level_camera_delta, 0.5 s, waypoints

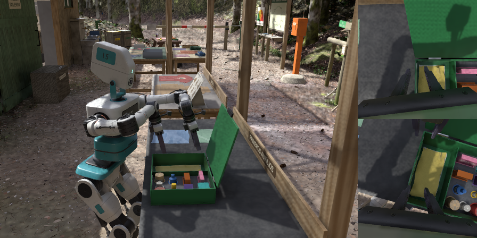R -84 771 1700, 23 97 4, 20 0 -98, 46. L 111 770 1740, 27 96 5, 20 0 -98, 46. Base. Camera 903, 0 33 94, 100 -1 0

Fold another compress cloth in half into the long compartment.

R581504591500437501500 L532504688498437505500 B500500500
